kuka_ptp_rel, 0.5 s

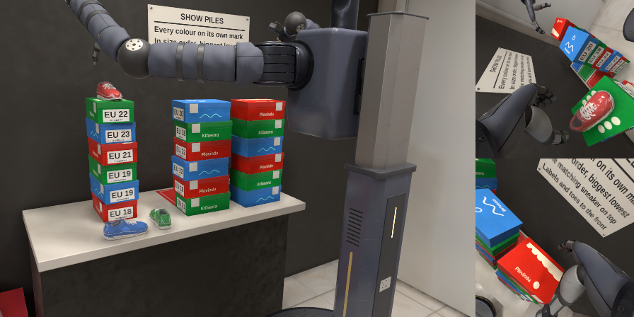R joints 98 34 -68 125 77 -100 79, 428 -63 460, -6 2 -100, 98 17 -5, 96, tips 15 -25 116, 21 118 116, 4 120 117, -12 119 113, -27 111 97. L joints 86 56 -43 55 102 -100 -96, 601 454 505, 50 -1 -87, 2 100 0, 68, tips 15 -5 124, 21 -88 125, 4 -88 125, -13 -88 121, -27 -90 109. Torso joints 655. Base. Camera -667 853 508, 79 -57 -23, -58 -81 4

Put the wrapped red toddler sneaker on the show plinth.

R: PTP_REL {A1 -0.08, A2 0.15, A3 0.02, A4 0.03, A5 -0.03, A6 0.09, A7 -0.09}
R: SET_little({little_x -0.5, little_y 0.8, little_z -1.0})
L: PTP_REL {A1 -0.02, A2 0.11, A3 0.05, A4 0.19, A5 0.01, A6 -0.07, A7 0.09}
L: GRIP(68.2)
SET_base({forward 0.0, left 0.0, turn_left 0.18})
